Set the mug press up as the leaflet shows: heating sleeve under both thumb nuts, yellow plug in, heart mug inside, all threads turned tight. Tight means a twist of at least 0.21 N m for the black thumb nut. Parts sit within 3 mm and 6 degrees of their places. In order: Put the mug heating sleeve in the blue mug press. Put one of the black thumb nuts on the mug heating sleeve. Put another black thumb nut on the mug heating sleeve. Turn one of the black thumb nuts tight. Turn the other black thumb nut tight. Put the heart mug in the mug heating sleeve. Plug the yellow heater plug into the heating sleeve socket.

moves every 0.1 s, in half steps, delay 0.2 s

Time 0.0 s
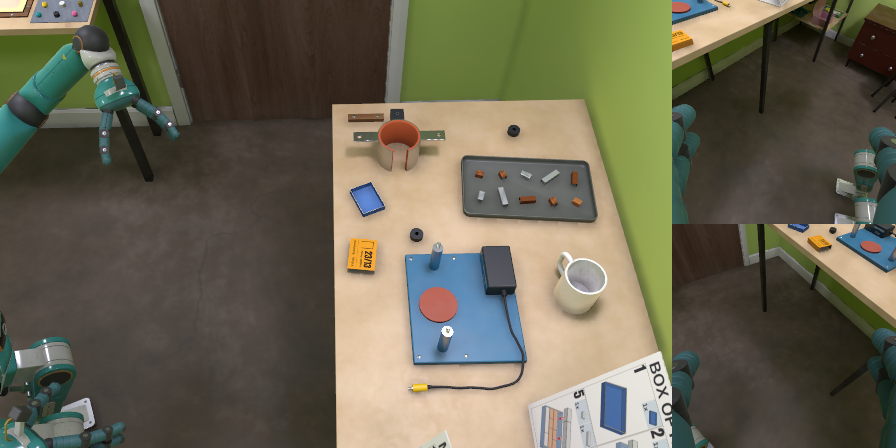C557 R394758337549557567584490447126t500425646i512574647m488574647e354784254 L393762478543551425417490445126t500575645i512426647m488426647e313784522

hold
R500496500 L500496500
R498488500e509494504 L500488500e500490498
R498478500e515488506 L498478500e501482496
R498470500e513478505 L498468500e499472496
R500462500e511468505 L500462500e501464496
R500452500500500498500e513460505 L500452500500500498500e503456495
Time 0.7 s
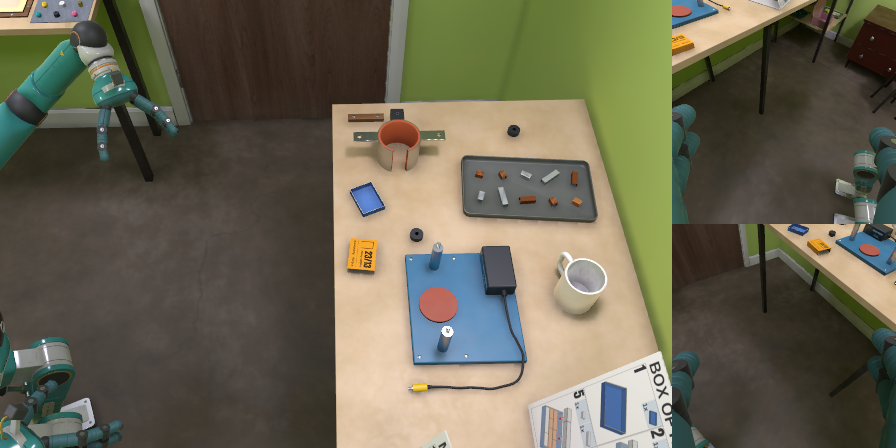C557 R394753337549557567584490447126t500425646i512574647m488574647e357781255 L393757478543551425417490445126t500575645i512426647m488426647e314780522

R500446500e515452506 L500444500e505452495
R500456500e509460504 L500454500e503458497
R500466500e503468503 L500466500e501466496
R500462500e503464503 L500462500e501462496
R500460500e503460503 L500458500e499460496
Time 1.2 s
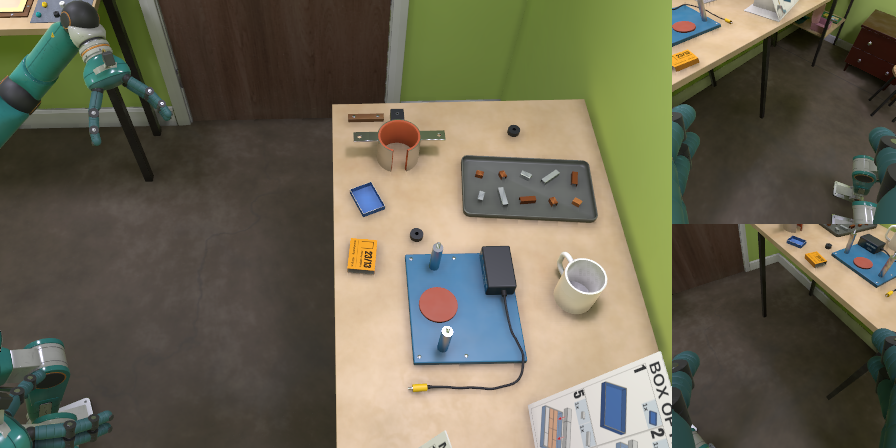C557 R394741337549556567584489447126t500425646i512574647m488574647e359771256 L393745478543551425417490445126t500575645i512426647m488426647e314768520

R500460500e501460502 L498460500e499458496
R500456500e501458502 L500458500e499456496
R498452500e501454502 L500452500e499450496
R498450500e502452500 L500450500e499450496
R500458500e500460500 L498458500e497456495
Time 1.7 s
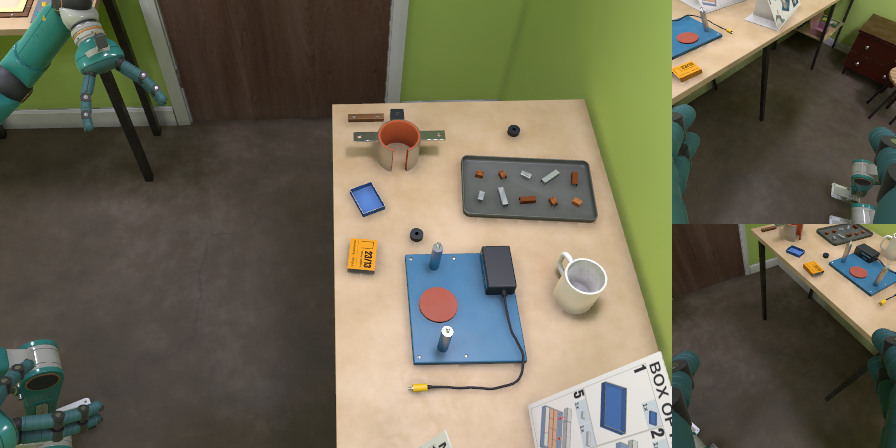C557 R393729337549556567584489447126t500425646i512574647m488574647e360759257 L392733478543551425417490445126t500575645i512426647m488426647e314756519

R500458500e500460502 L498456500e497456495
R498454500500500498500e498456500 L498452500500500498500e498452493
R498454500e496456499 L500452500e496450493
R500458500e494458499 L500458500e494450492
R500454500e494454499 L498454500e494446492
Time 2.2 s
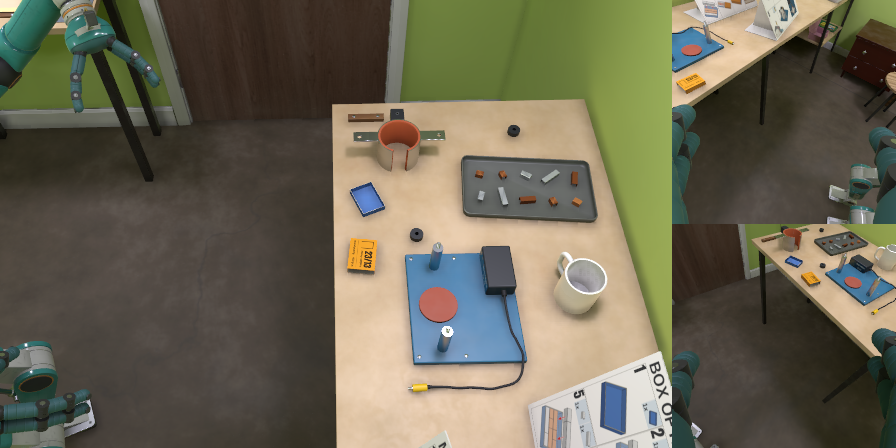C557 R393717337549556567584489447126t500425646i512574647m488574647e360747257 L392720477544550425417491445126t500575645i512426647m488426647e314744518

R498454500e494454499 L498454500e494448490
R498458500e490458498 L500458500e492450490
R500460500e488458497 L500460500e493450488
R500464500e488460499 L500464500e491450485
R502470500e484464498 L502470500e488450483
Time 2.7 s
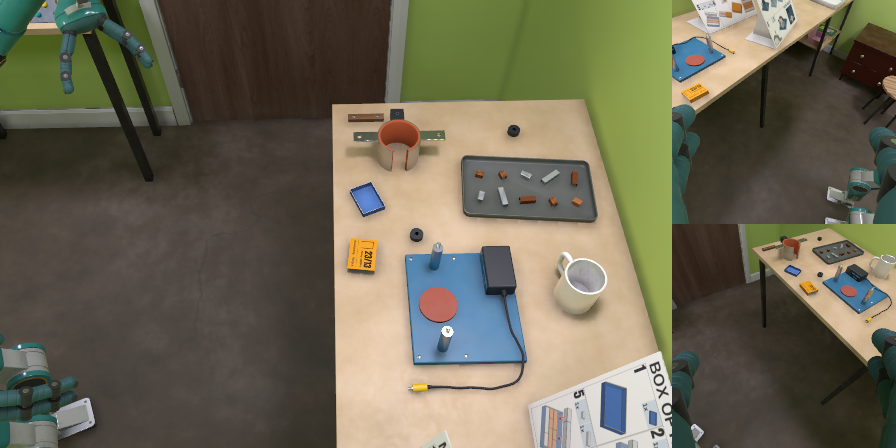C557 R393705337549555567584489447126t500425646i512574647m488574647e358735257 L392708477544550425417491445126t500575645i512426647m488426647e312730515

R504480501500500502500e482472498 L504484501500500502500e488460483
R506492501e490482499 L506498501e495476488
R506502501500500502500e500496502 L506508501
Re505500503 L504506501500500502500
hold
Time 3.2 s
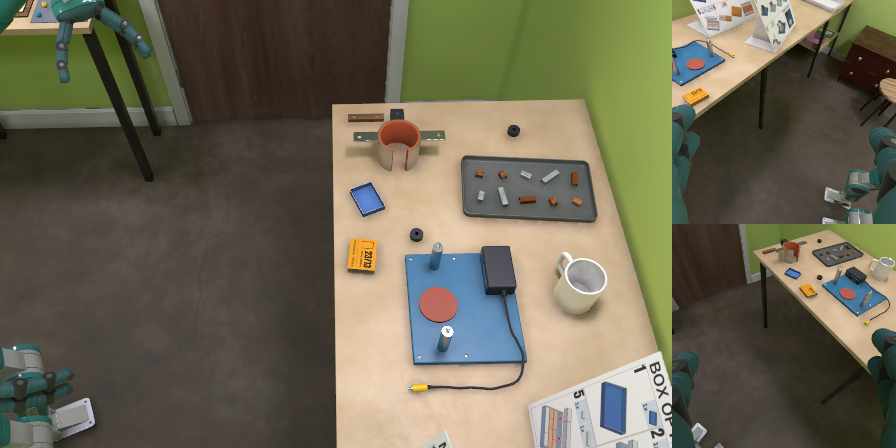C557 R394701337548557567584490447126t500425646i512574647m488574647e355729257 L393705478543551425417490446126t500575645i512426647m488426647e310722512

hold
R498496500500500500500
hold
B503502498
B507505494
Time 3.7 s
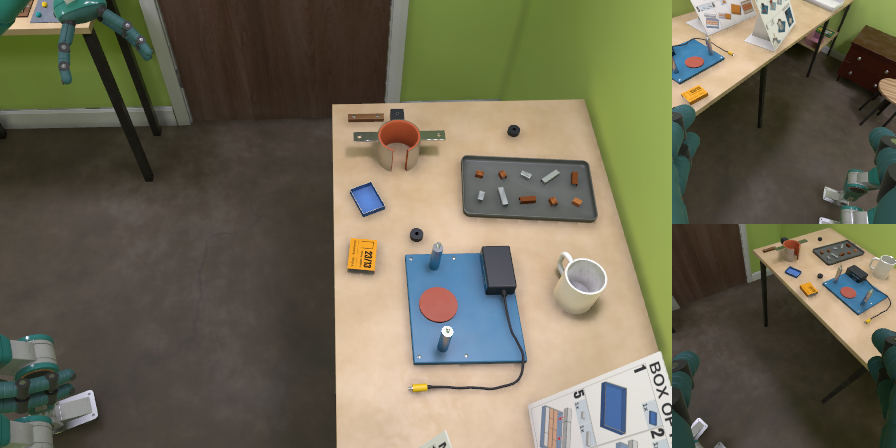C557 R394701337548557567585490448126t500425646i512574647m488574647e355729257 L393705478543551425417489446126t500575645i512426647m488426647e310722512

B512508489
B517512485
R501500502 L501500502 B522515482
B526518478
B530520475
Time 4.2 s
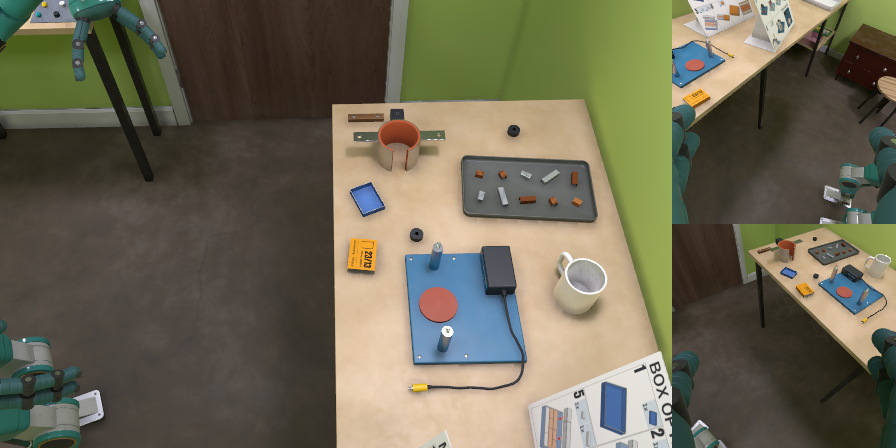C557 R397701339551557565582490444126t500425646i512574647m488574647e355729261 L402705480539551423414490449126t500575645i512426647m488426647e321722518

B534523471
B538525468
B542527465
B545529462
B548531459
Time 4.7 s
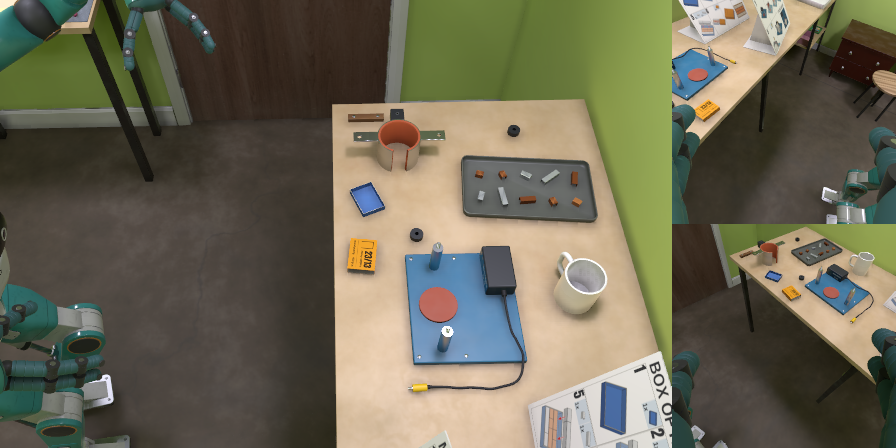C557 R406701345558557558575490435126t500425646i512574647m488574647e355729272 L426705485531551419409490459126t500575645i512426647m488426647e350722531

B550533457
B552534456
B554535455
B557536453
B558537452
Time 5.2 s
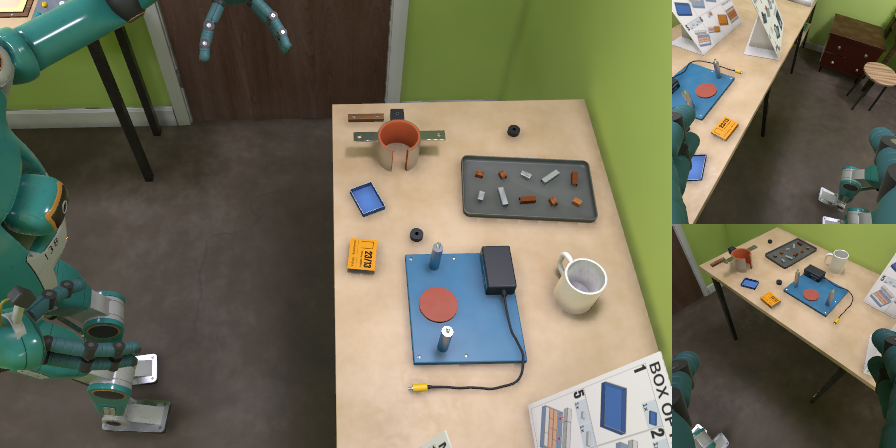C557 R419701352567557548564490424126t500425646i512574647m488574647e357729288 L462705486517551415404490474126t500575645i512426647m488426647e394722544

R502500500 B558537451
B557537451
B557537452
B556536453
B555535454
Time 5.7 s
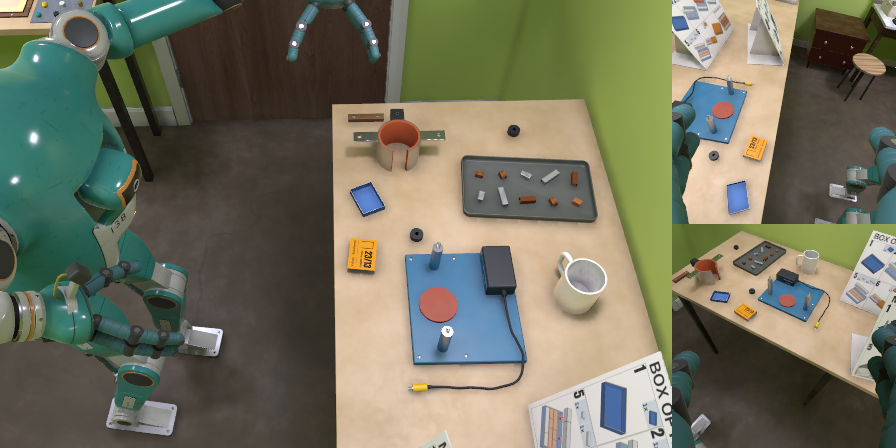C557 R435701357575557535549490413126t500425646i512574647m488574647e363729305 L502705481501551414401490492126t500575645i512426647m488426647e446722550

B554535455
B552534456
B550532458
B547530461
B544529463
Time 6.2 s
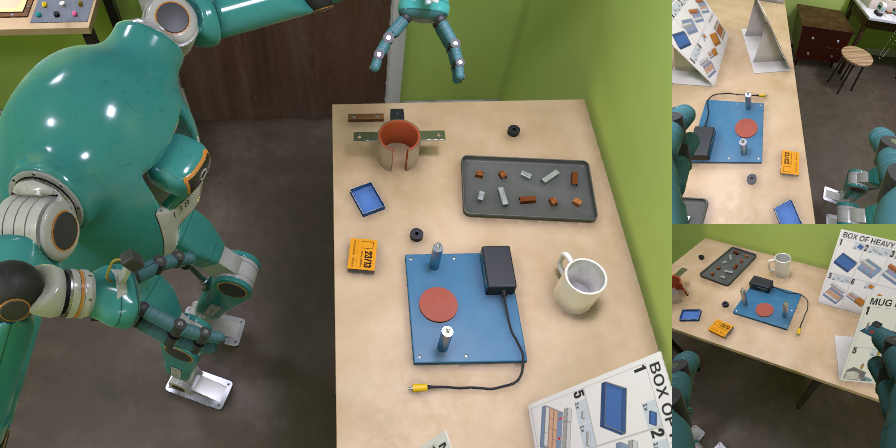C557 R452701359579557522534490406126t500425646i512574647m488574647e371729320 L538705470487551415401489509126t500575645i512426647m488426647e494722548

B540527465
B536524469
B532522473
B528519476
B524516479
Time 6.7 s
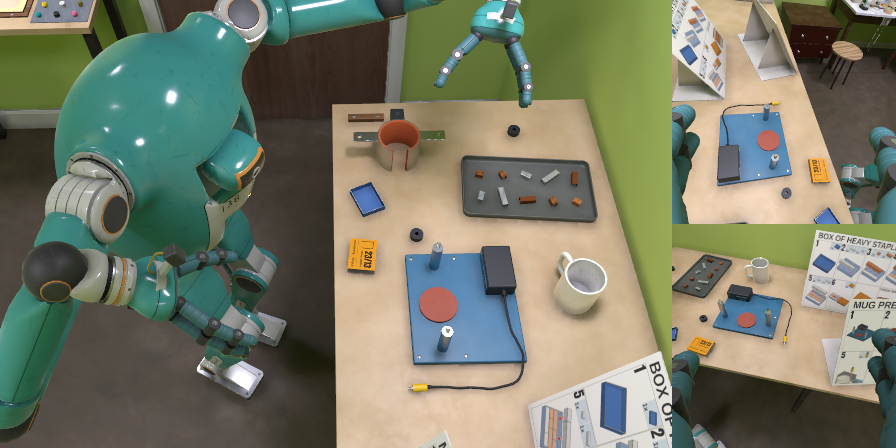C557 R463701358581557512522490403126t500425646i512574647m488574647e379729330 L563705458476551417403489521126t500575645i512426647m488426647e529722541

B520513483
B515510487
B510507491
B505504496
hold
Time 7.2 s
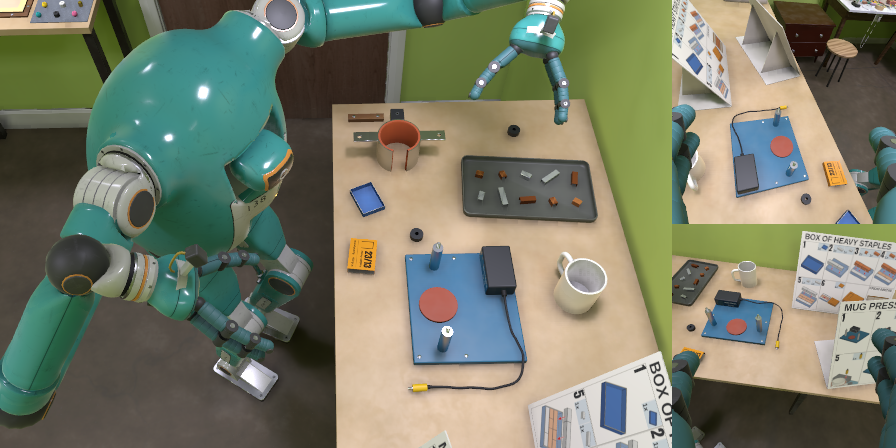C557 R469701357582557508516490402126t500425646i512574647m488574647e382729334 L574705451471551419404489527126t500575645i512426647m488426647e545722535

hold
hold
hold
hold
hold
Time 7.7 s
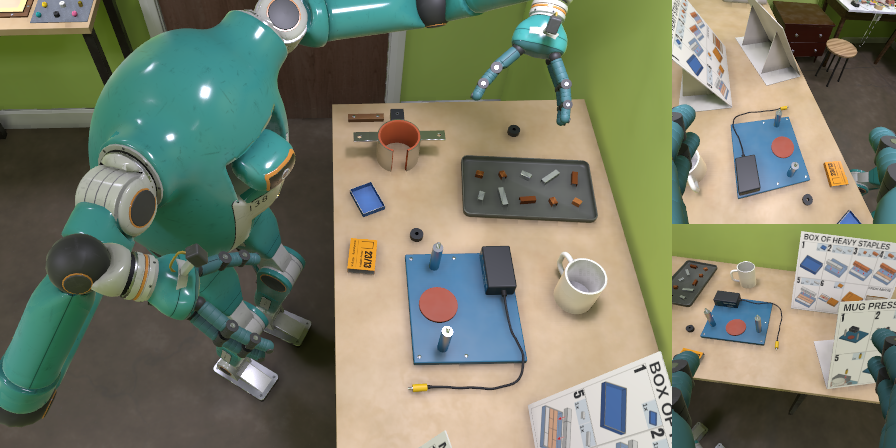C557 R468701357582557507516490402126t500425646i512574647m488574647e383729334 L574705451471551419404490527126t500575645i512426647m488426647e545722535

hold
E501502
E505518
E511542
E516563
E517565
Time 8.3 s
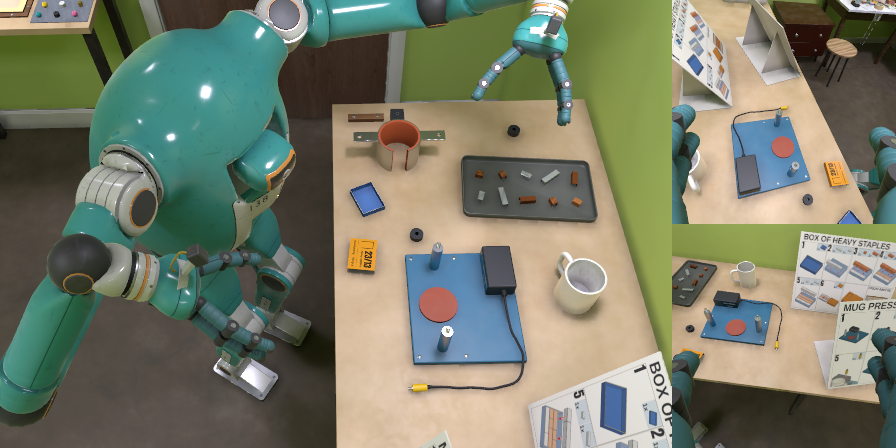C557 R469701357582557507516490402126t500425646i512574647m488574647e383729334 L574705451471551419404490527126t500575645i512426647m488426647e545722535

E512546
hold
hold
hold
hold
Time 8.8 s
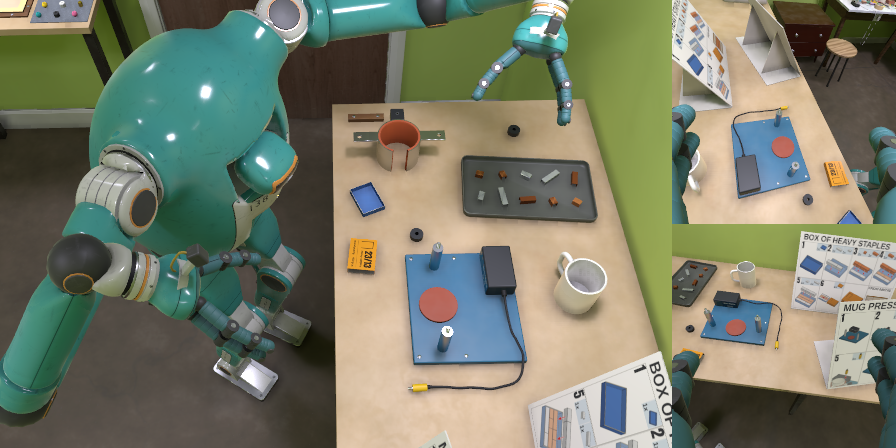C557 R469701357582557507516490402126t500425646i512574647m488574647e383729334 L574705451471551419404490527126t500575645i512426647m488426647e545722535

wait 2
R522508506494500501500t500504500i500496500m500496500 L491516512508494509500t500499500i500501500m500501500
R548516511488498503500t500512500i500488500m500488500 L480532526515488521500
R574524519476494507500 L476542535527478538500
R585528522468494509500t500510499i500490499m500490499 L478542534534472547500
R569524515470494508500t500507499i500489499m500489499 L482532524530476540500
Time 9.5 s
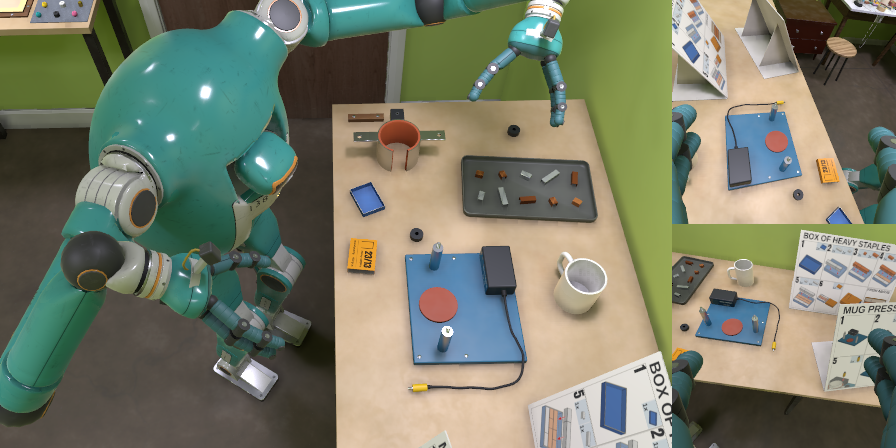C557 R475703359581559505517484403115t500433646i512565647m488565647e383721333 L571709454471554421405477520126t500574646i512427647m488427647e543723541

R546516510480496505500t500506500i500489500m500489500 L487520514522482526500
R536512509483496503500t500506500i500488500m500488500 L490514511517486518500
R533510509484496505500t500506500i500487500m500487500 L493514511515488517500
R533508509484496505500t500508500i500488500m500488500e478362557 L493516511516488519500
R536508507484496505500t500508500i500488500m500488500e487340584 L491516512517486520500
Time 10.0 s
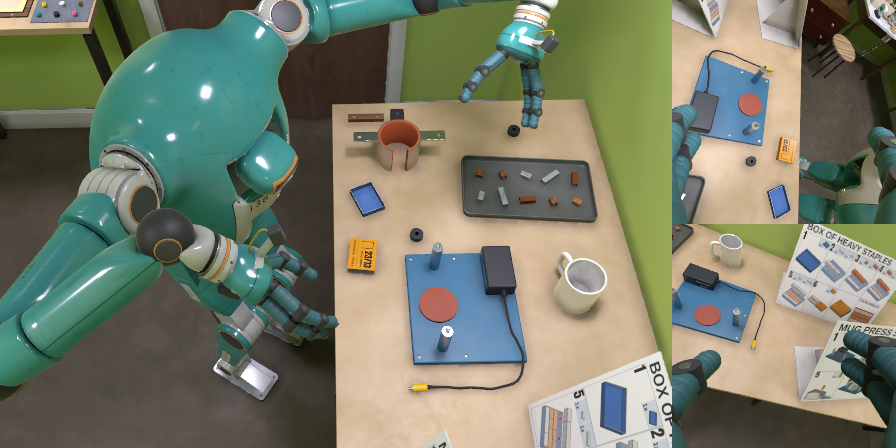C557 R491709362577564495523464410088t500444646i512549647m488549647e382694337 L567716459469562428414449493126t500574645i512427647m488427647e542721546

R546514508481496507500t500509500i500488500m500488500e524346593 L487518517520480523500
R556518513477494509500t500509500i500495500m500495500e558372584 L486522520524476525500
R563520516476492510500t500509500i500495500m500495500e580400574 L488526519526474529500
R567520516474492511500t500510500e592432555 L486528520530472531500
R571522519475492512500t500502500e600460536 L483530522533468532500
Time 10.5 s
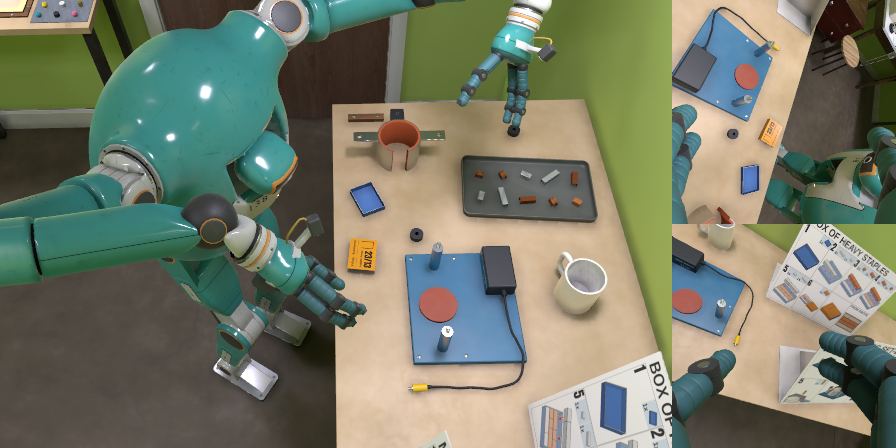C557 R503713365572568485530451418060t500457646i512534647m488534647e391657359 L564722464467568435431436468126t500574645i512427647m488427647e540719550

R568526518477492511500t500501500i500499500m500499500e600494504 L480534526536464534500
R560522516483494507500t500505500i500499500m500499500e580520479 L478536529542458536500
R544514509490496503500t500505500e557530471 L476538530546452535500
R523510503t500505500e530522480 L476544530549448536500
Rt500509498i500492499m500492499 L474540531548446534500
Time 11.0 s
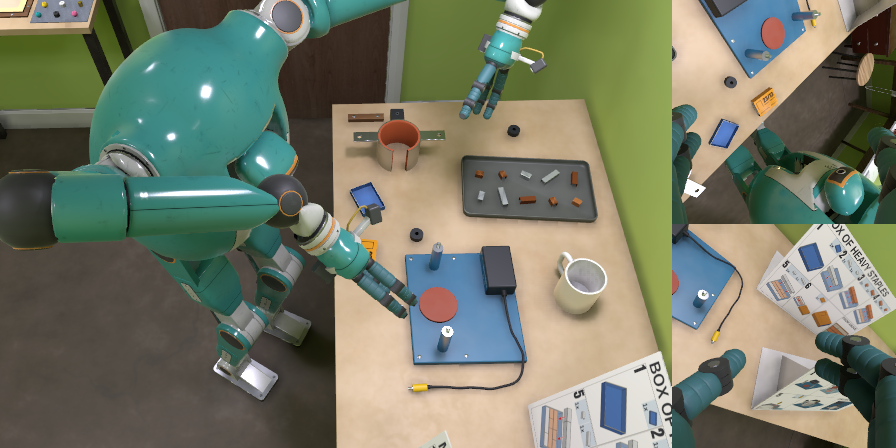C557 R520719369566571476540439431050t500464646i512531647m488531647e414656360 L559731471464577448470437428126t500574645i512427647m488427647e537715556

Rt500502500i500499500m500499500 L474542531549446532500
Ri500501500m500501500 L475542533549446529500
R500500500t500497501 L477542532549444525500
L476542530550442522500
L474542531551442519500
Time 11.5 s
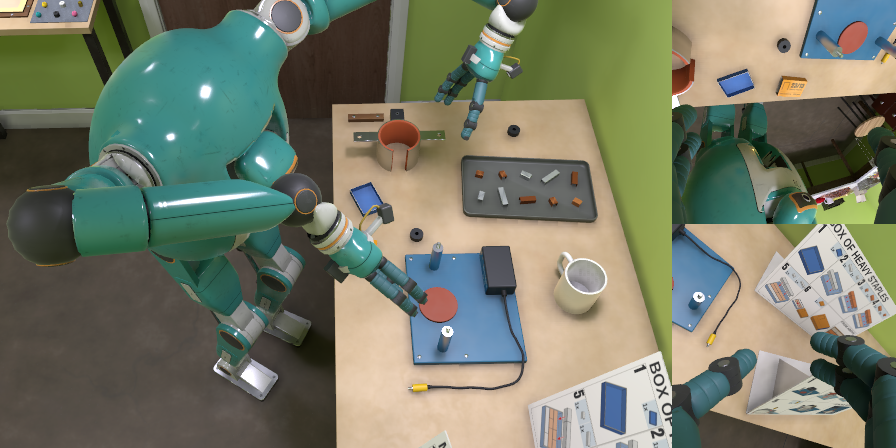C557 R522719369566571476540439432043t500469645i512529646m488529646e415657359 L552743480461586466528476407126t500574645i512427647m488427647e534711560

L474542531551442516500
L476542530551440512500
L476542530550438510500
L474544531550438506500
L474544531549438504500
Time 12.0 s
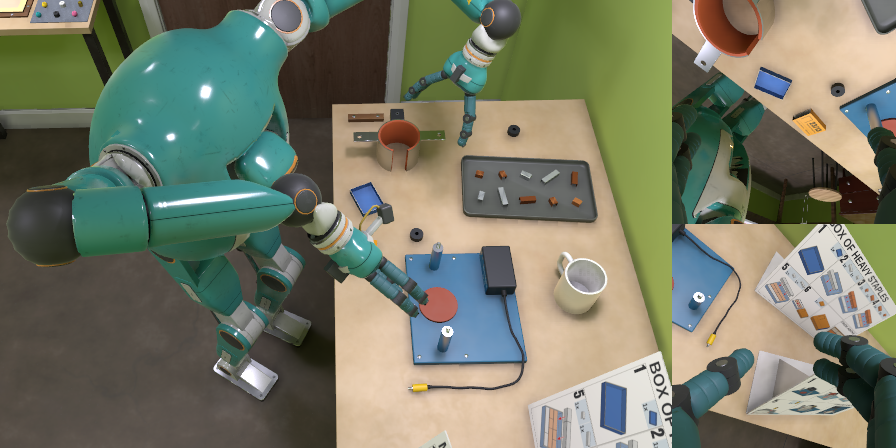C557 R522719369567571476540439432045t500468646i512530646m488530646e415657359 L546755489461591486574522437126t500574645i512427647m488427647e532708562

L477542532549438501500
L477542532550438498500
L474544531550438494500
L474544531549438492500
L474542531550438490500
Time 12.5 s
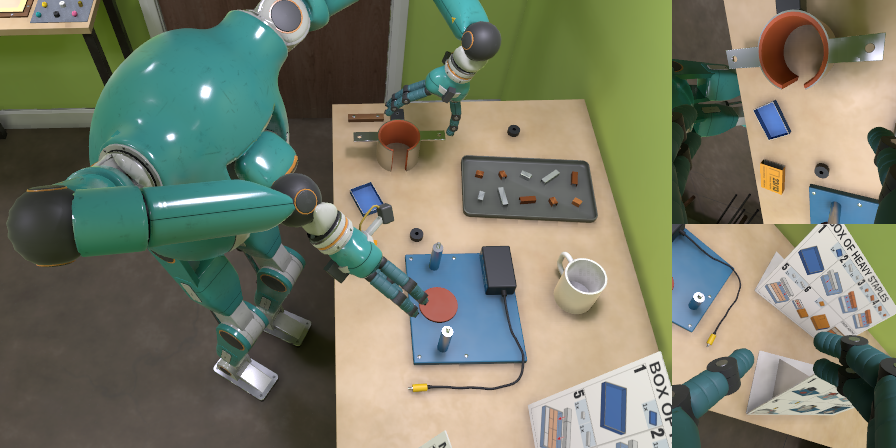C557 R522719369567571476540439432045t500468646i512530646m488530646e415657359 L539767498462592506592538502126t500574645i512427647m488427647e532709563

L474544531547440486500
L474544531547442482500
L474544531543446482500
L478540529530460487500
L482532524518476492500
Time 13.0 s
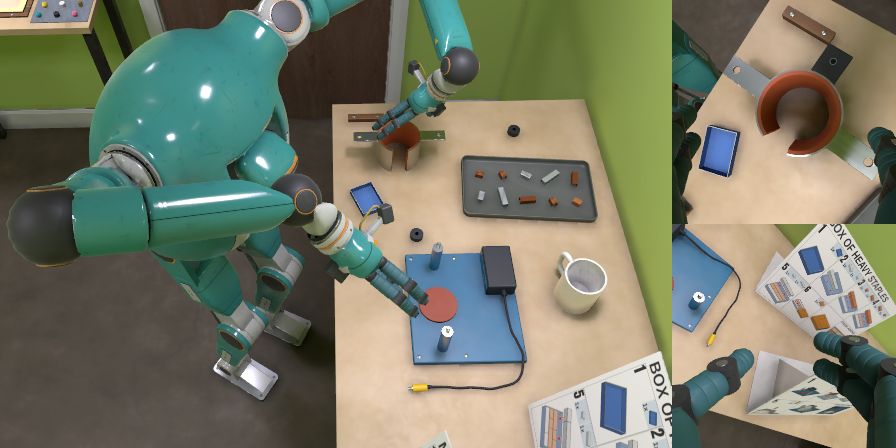C557 R522719369567571476540439432045t500468646i512530646m488530646e415657359 L532779507465590526576512563126t500574645i512427647m488427647e533712562

L489516513
L497504502
hold
hold
L510516494t500495500i500505500m500505500
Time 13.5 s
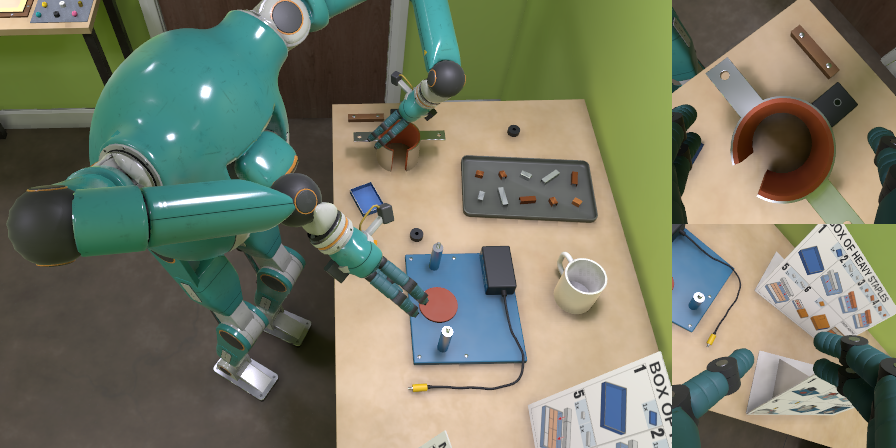C557 R522719369567571476540439432045t500468646i512530646m488530646e415657359 L529784511465588531566500575126t500574645i512427647m488427647e532713563

L517532490t500492503i500506502m500506502
L515538489500498500500t500497500i500502500m500502500e511516487
L508538493t500493502i500505502m500505502
L503536498499500498500t500483503i500514503m500514503
L500534500t500499500i500501500m500501500
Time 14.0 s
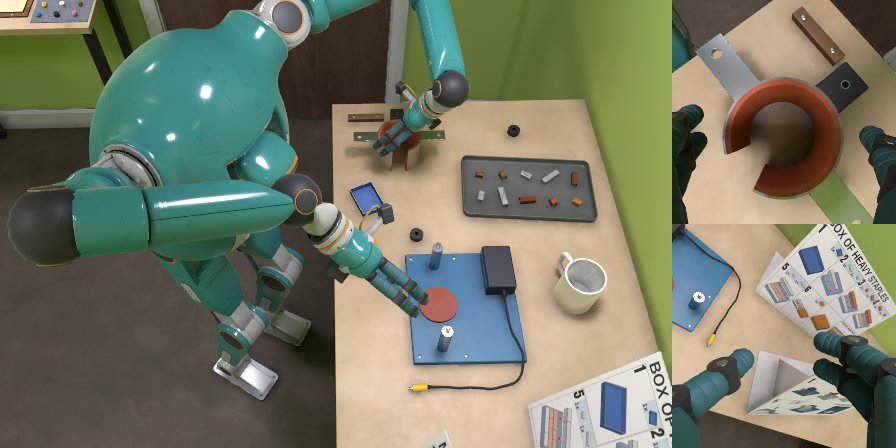C557 R522719369567571476540439432045t500468646i512530646m488530646e415657359 L532792509465588531565500576118t500568647i512432648m488432648e534717560

L500520500t500493501i500506501m500506501
L500508500t500511496i500493497m500493497
Lt500508497
hold
Lt500496499i500501499m500501499
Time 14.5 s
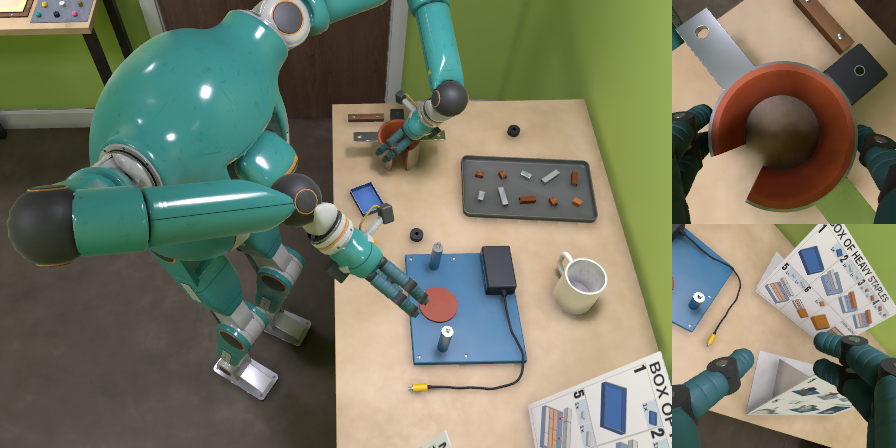C557 R522719369567571476540439432045t500468646i512530646m488530646e415657359 L532796509465589530566500575114t500566646i512435648m488435648e535719560

Lt500492500i500504500m500504500
Li500505500m500505500
Li500504500m500504500
Li500504500m500504500
Li500504500m500504500
Lt500499500i500504500m500505500
Lt500498500i500505500m500505500
Lt500497500i500505500m500505500
Lt500497500i500505500m500500499
Lt500496501m500504501
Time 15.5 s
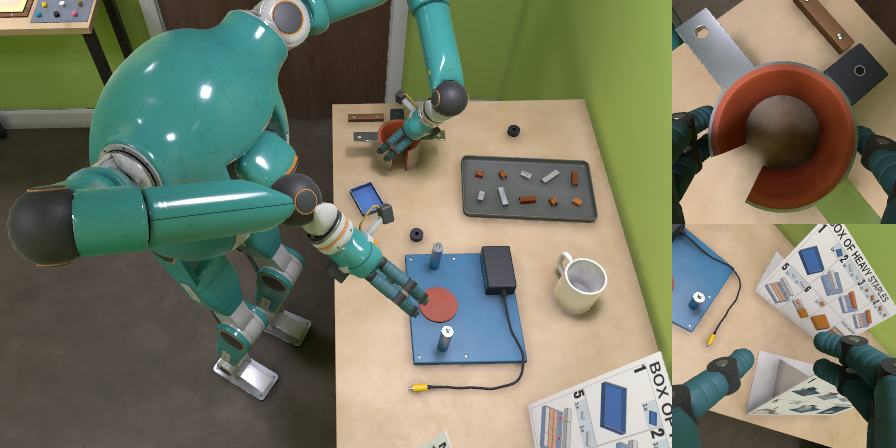C557 R522719369567571476540439432045t500468646i512530646m488530646e415657359 L532796509465589530566500575096t500558646i512444646m488444647e535719560

Lt500482501i500514501m500514501
Lt500469499i500524500m500525500
Lt500466497i500527499m500527499
L500498500t500464496i500528498m500529498
L500486500i500529498
L499470498
L501442495500504500500
L502418492500508500500
L501396486501522502500
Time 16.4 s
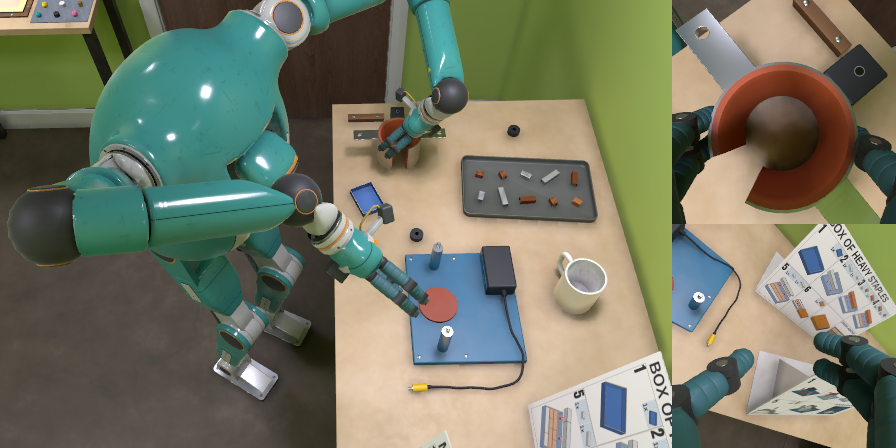C557 R522719369566571476540439432045t500468646i512530646m488530646e415657359 L532792509465589530566500575093t500556646i512445647m488446647e534716560

L502388476501534502500
L505406449501542502500e533474446
L507434422501546502500e548472412
L511466396501546502500e552468379
L512488382502542499500e544460365
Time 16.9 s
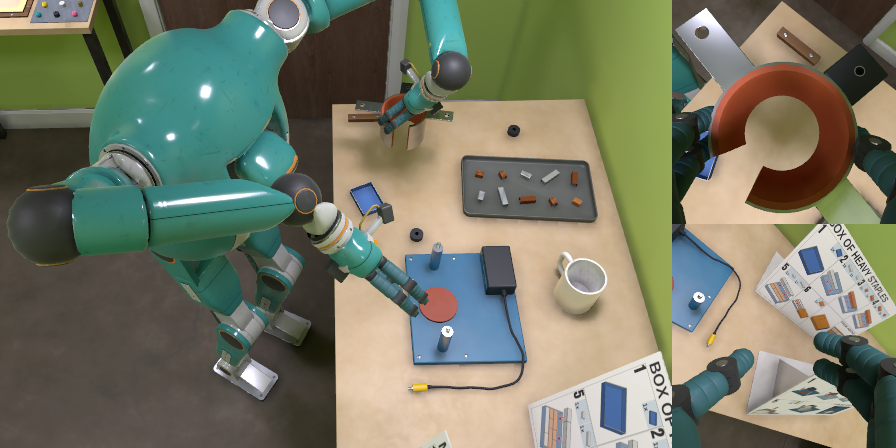C557 R522719369566571476540439432045t500468646i512530646m488530646e415657359 L533767501475589538584501554093t500556646i512445647m488446647e540708549

L512498377502542499500e531452355
L512500377500542500500e515446355
L513498376500542500500e499448359
L513498379499542498500e487462366
L513498391499538498500e483484387
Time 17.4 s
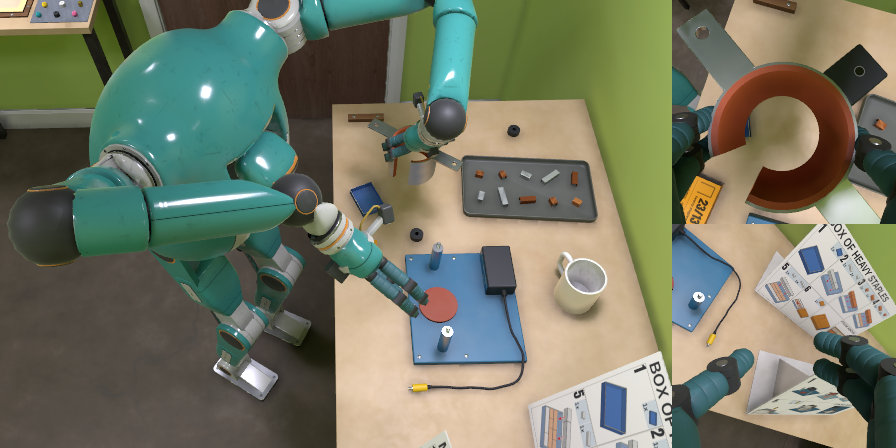C557 R522719369566571476540439432045t500468646i512530646m488530646e415657359 L536764469492588547599501517093t500556646i512446647m488446647e547696511

L510500406499532498500e479490405
L507500422499526498500e476486424
L507498433497524499500e477492437
L506500439498522501500e480502447
L507500440500520500500
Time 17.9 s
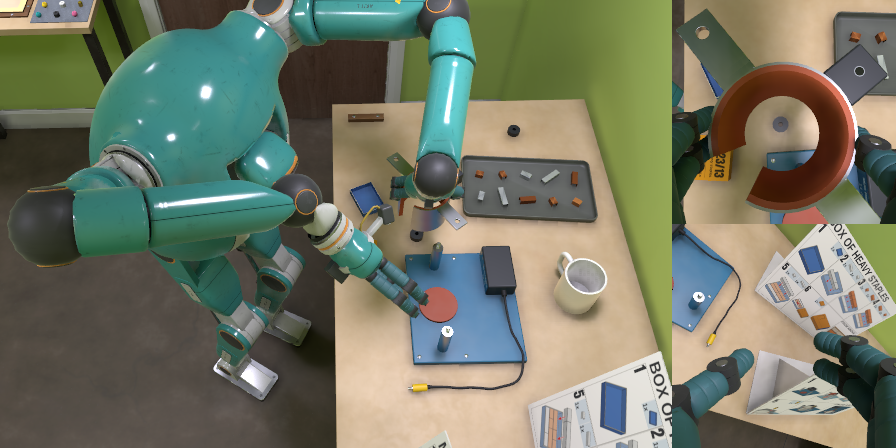C557 R522719369566571476540439432045t500468646i512530646m488530646e415657359 L540764443507588547599500486093t500556646i512446647m488446647e541692486

L507500440499520498500
L506496439499522498500
L506498439499522498500
L505500437499522498500
L507506433500526500500
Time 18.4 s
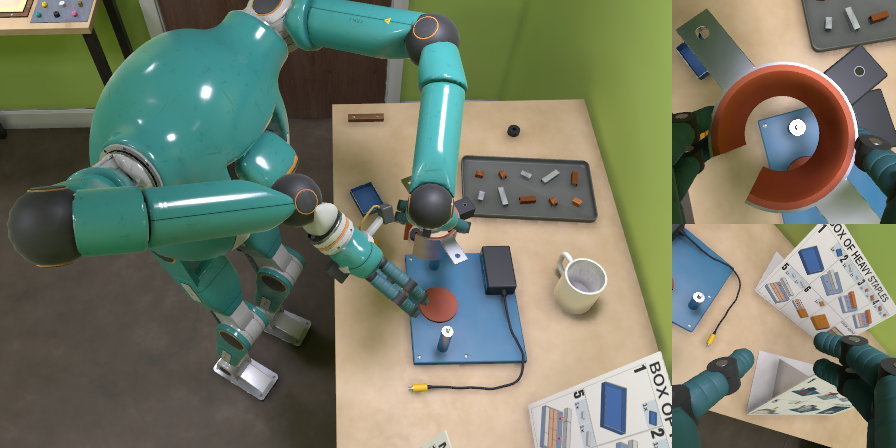C557 R522719369566571476540439432045t500468646i512530646m488530646e415657359 L541764427516588545594500466093t500556646i512446647m488446647e535694472

L506516431500528500500
L504534451499526498500
L501550474499524498500
L501558490499522498500
L500560493499520498500
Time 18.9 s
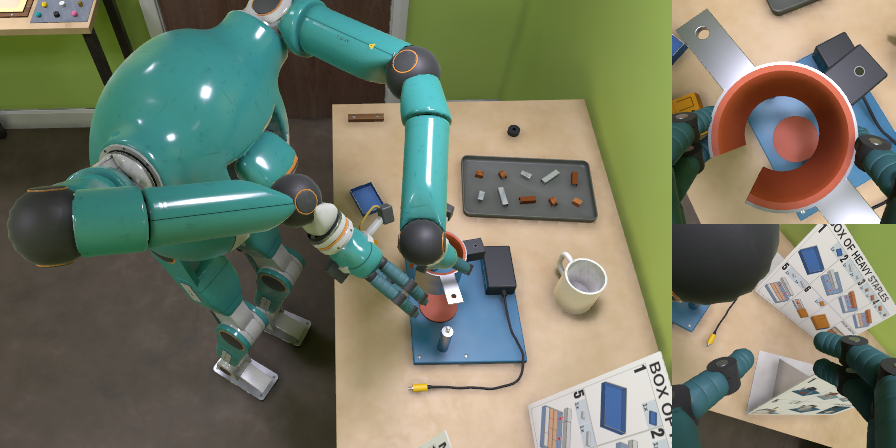C557 R522719369566571476540439432045t500468646i512530646m488530646e415657359 L543769411526588540584500446093t500556646i512446647m488446647e528701460

L500556493500514500500
L499548491500510500500
L499528494
hold
hold
